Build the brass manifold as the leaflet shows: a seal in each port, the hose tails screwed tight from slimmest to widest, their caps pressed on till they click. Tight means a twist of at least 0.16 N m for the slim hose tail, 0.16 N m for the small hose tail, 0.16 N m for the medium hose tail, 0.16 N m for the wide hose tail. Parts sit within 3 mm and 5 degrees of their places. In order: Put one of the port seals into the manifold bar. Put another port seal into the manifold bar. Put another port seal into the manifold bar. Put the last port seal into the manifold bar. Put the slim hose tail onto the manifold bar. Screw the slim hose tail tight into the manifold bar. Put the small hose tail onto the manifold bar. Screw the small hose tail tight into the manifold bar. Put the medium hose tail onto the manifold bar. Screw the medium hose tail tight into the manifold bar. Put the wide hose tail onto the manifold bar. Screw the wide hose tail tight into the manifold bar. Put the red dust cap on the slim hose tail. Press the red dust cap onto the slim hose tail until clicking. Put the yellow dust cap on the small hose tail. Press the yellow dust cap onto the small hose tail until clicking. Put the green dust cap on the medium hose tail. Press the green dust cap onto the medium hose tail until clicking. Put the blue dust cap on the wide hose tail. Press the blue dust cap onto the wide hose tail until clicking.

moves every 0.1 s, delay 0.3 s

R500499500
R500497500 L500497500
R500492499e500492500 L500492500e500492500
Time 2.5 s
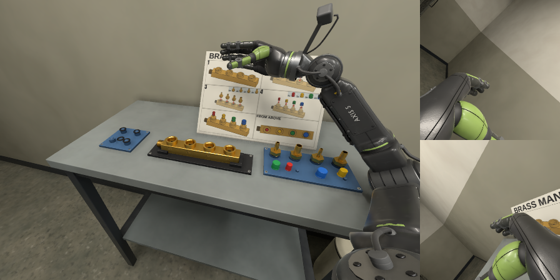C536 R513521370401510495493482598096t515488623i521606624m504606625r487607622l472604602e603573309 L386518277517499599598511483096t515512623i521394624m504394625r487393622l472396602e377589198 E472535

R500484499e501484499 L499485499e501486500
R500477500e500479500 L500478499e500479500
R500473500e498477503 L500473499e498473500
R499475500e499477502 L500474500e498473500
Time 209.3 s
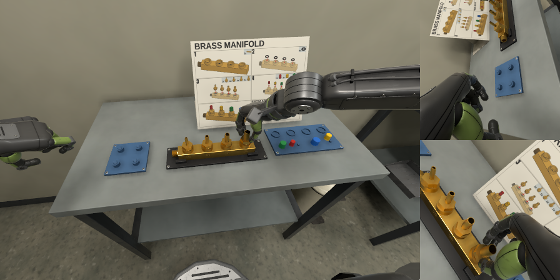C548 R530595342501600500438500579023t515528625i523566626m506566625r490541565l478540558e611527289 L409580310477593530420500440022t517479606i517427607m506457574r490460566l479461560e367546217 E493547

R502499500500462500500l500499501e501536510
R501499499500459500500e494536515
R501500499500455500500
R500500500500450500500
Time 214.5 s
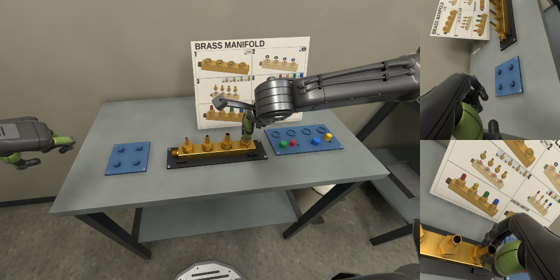C548 R530595342499600500534501594010t515534625i524559625m505559625r490543556l478542550e594523302 L409580310477593530420500440022t517479606i517427607m506457574r490460566l479461560e367546217 E493547

R502500500500553500500e461498513
R503499499500546500500
R503499499499536500500e479502506
R502499499499522500500
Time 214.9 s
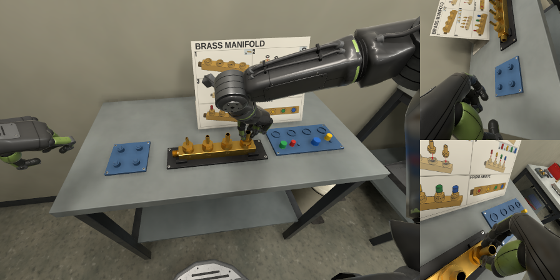C548 R530595342499600500591501542010t514534625i524558625m505559625r490543556l478542550e576521309 L409580310477593530420500440022t517479606i517427607m506457574r490460566l479461560e368546217 E493547

hold
hold
R502499499500500500500
Rt503513496i498493498m501496499
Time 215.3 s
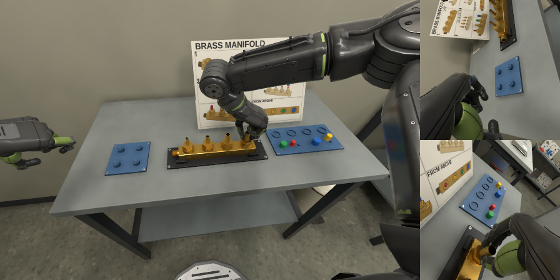C548 R530595342499600500600501508010t514534625i524558625m505559625r490543556l478542550e570522311 L410580310477593530420500440022t517479606i517427607m506457574r490460566l479461560e368546217 E493547

R502499499500499500500t501505498i499497499m500498499
R502500499500497500500t500499500i500501500m500501500
R502500499500488500500t500497500i500503500m499503500
R502499499500477500500t500496500i500505500m500505500e510493495
R502499499500465501500t500494500i500506500m500507500r500499502l500499501
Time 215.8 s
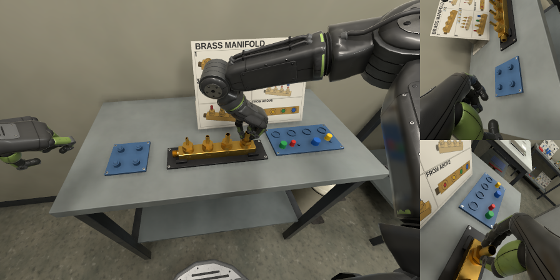C548 R530595342499600501600501510012t514532625i524559625m506560625r490543556l478542550e570522311 L409580310477593530420500440022t517479606i517427607m506457574r490460566l479461560e368546217 E493547

R501499499500455501500t500496499m501503500r500498506l501498505
R501499499500451500500t500499500r500499505l500498504e533495486
R501499499500449500500r500499507l501499506
R501499499500449500500e542504481
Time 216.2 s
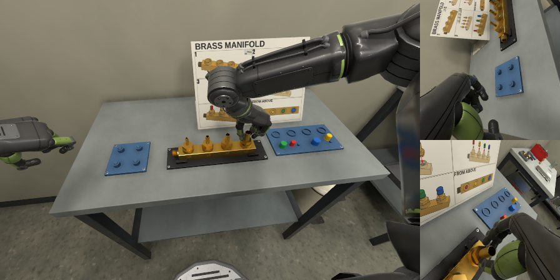C548 R530596342499600500583501555024t515526625i524565625m506566625r490541558l478540552e578520308 L409581310477593530420500440022t517479606i517427607m506457574r490460566l479461560e368546217 E493547

R501500499500450501500r500499504l501500504
R501499499500450501500r500500502l500500502e545512476
R501499499500450501500
R501499499500453501500
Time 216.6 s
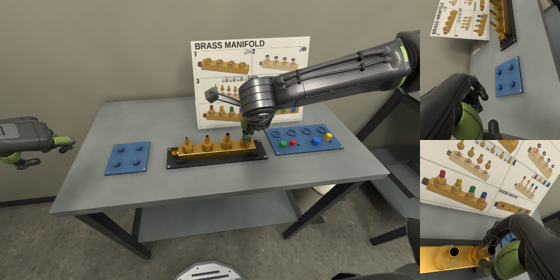C548 R530595342500600499522501598024t515527625i524566625m506565625r490540565l479539558e596521300 L409580310477593530420500440022t517479606i517427607m506457574r490460566l479461560e367546217 E493547

R501500499500459501500e524511482
R501499500500462501500
R501498501500464501500
R501499501500466501500e509519498
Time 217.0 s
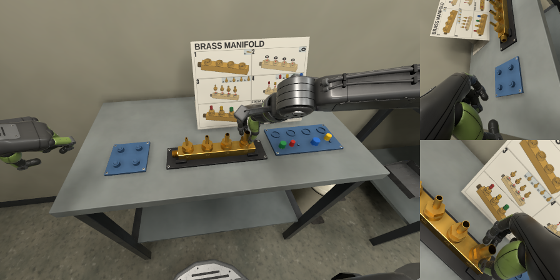C548 R530596342501600499455501589024t515527625i524566625m506565625r490540566l478539559e609526291 L409580310477593530420500440022t517479606i517427607m506457574r490460566l479461560e367546217 E493547

R501499500501465500500e508530503
R501500500500463500500e504536508
R501499500500461500500e498536512
R501500500500457500500e490533517
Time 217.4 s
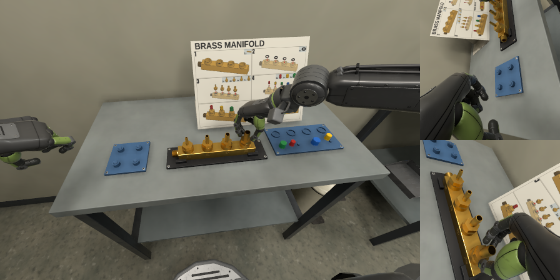C548 R530595343501600500416501554024t515527625i524566625m506565625r490540566l478539559e613534290 L409580310477593530420500440022t517479606i517427607m506457574r490460566l479461560e367546217 E493547

R501499499500453500500
R500499499500450500500
R500499499500448500500
R500500499500449500500e463503527
